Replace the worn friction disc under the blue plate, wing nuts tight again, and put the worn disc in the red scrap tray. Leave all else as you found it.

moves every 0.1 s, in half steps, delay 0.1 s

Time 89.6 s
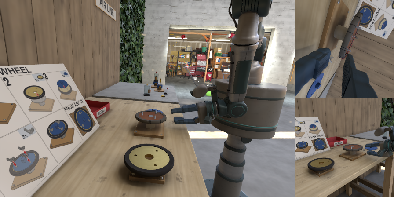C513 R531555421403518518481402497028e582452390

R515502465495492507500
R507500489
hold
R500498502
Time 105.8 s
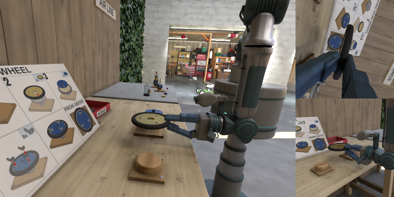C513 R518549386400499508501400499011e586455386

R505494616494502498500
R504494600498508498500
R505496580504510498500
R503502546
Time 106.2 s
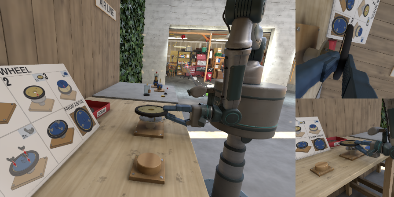C513 R519548410400501508499400502011e576454393

R502510516
R500508502
hold
hold
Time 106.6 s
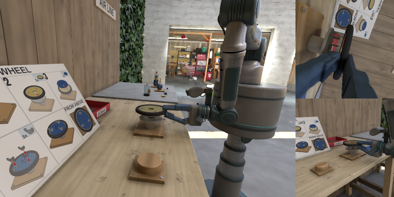C513 R519550415401502511498400500011e574456394

R502496504500500500500
R500500504500502500500
R500502502
R502504502500502500500
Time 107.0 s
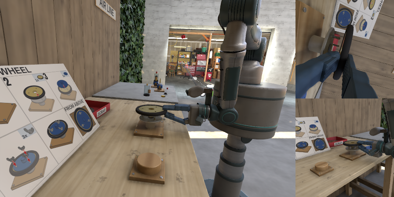C513 R519550415401503512497400500011e574456395

R502506502
R500508502
R500508502
R502508504
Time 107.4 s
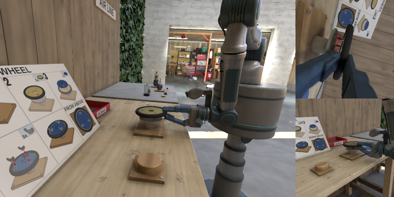C513 R519552415401503513497400500011e574457394

R502508504
R502508502
R500508502
R502508502
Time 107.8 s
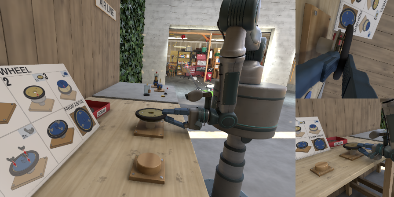C513 R519554415401503513497400500011e573460394

R502508502
R502508502
R500504502
hold
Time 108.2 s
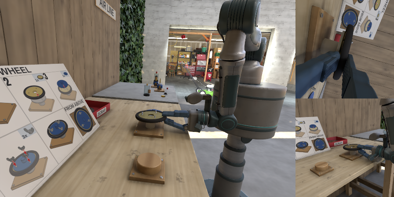C513 R519557415401503513497400500011e573463393

R500500504
hold
hold
R500498502498500498515
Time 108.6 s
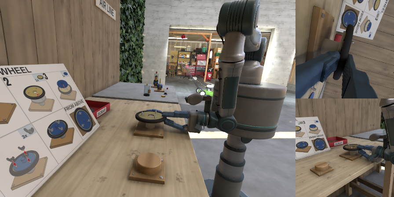C513 R519557415401502512498400500011e573464393

hold
hold
hold
hold
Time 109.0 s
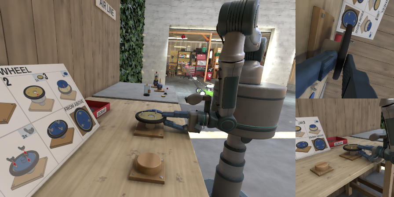C513 R519557415401502512498400501025e573463393

hold
R506496501500500498500
R510490501500500496500
R534486498499500490500
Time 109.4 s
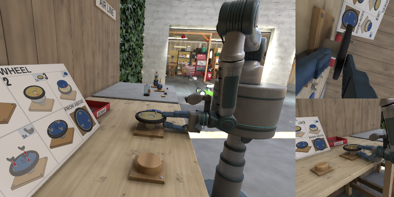C513 R519557415401503512497400501026e573463393

R568488494498500486500
R569492504505498475505
R529494525520498460500
R493496545529496449500
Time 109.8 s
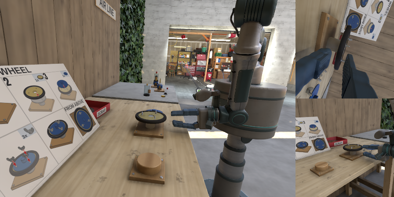C513 R528556414401511512489401501026e582455389

R481496552533492444500
R484496553531488443500
R487496553527482445500
R486498556526476446500
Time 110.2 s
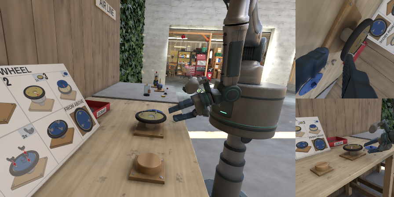C513 R527555424413548514450417477031e576431406

R484500559524470447500
R483502558522466451500
R486504556520460455500
R487504553520454458500
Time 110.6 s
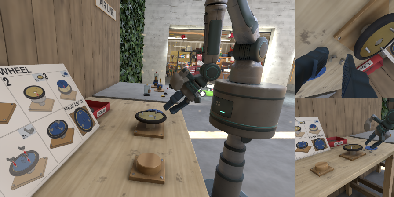C513 R525556435432573510432443455031e570413432

R486504551517452462500
R487504549514450464500
R489506546514446468500
R490506545513444469500
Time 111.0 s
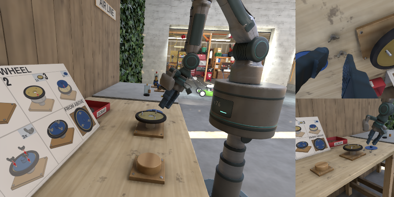C513 R521558447457590501441473423031e568407451

R490508544512444472500
R492508543512444473500
R492510540513444473500
R494510539512444474500
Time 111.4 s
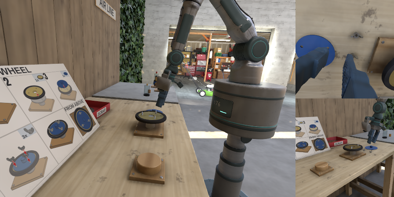C513 R519560456478598497475491404031e565408462

R494512539510442474500
R492514544509456480500
R487518551507480488500
R488516543503496494500
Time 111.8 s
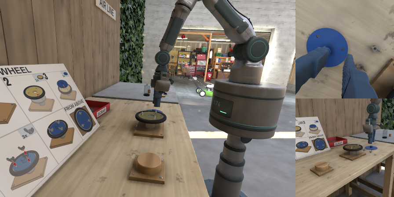C513 R517563464497600499513499401031e560413467

R493506521
R499500504
hold
hold
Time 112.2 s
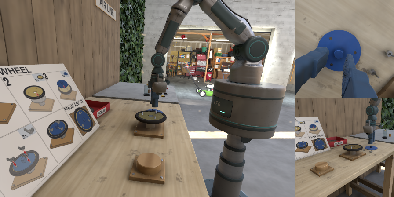C513 R515565470500600500515500401031e557416470

hold
hold
R503498496
R503498494
hold
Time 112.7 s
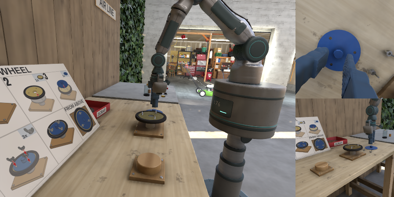C513 R515566470500600500515500401031e557416470

hold
hold
R504520503
R503542505500498500496
R503544507
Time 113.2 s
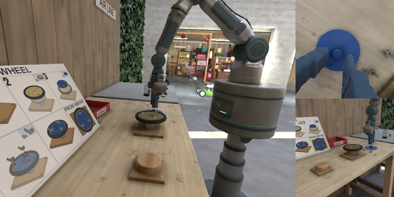C513 R515567470500600500515500401031e556417470

R501530506
R503512505
hold
hold
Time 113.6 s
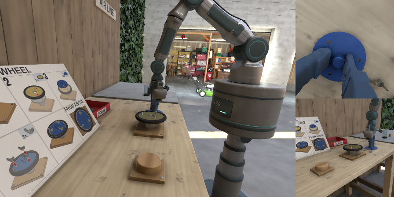C513 R515574471500600500515500401027e552422471

R502498498500500500486
hold
hold
hold
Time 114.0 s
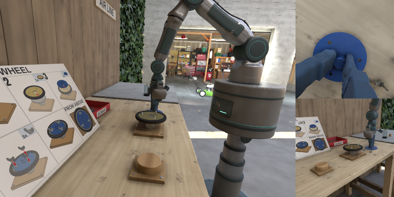C513 R515574471500600500515500401018e552422471

R502492500500500500494
R502482500
R502468498
R502456498
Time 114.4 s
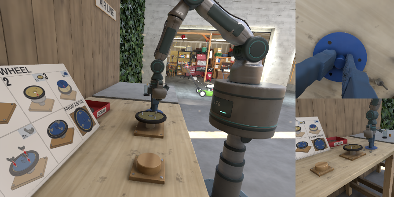C513 R515573471500600499515499401018e553421471

R502460498
R502478500
hold
hold
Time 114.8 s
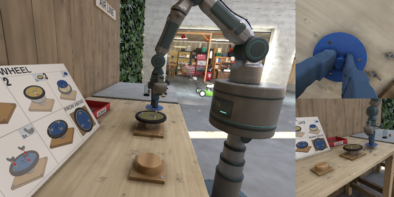C513 R515567471500600500515500401018e556416471

hold
R499476467502502502500
R494454436
R493440414502502502500
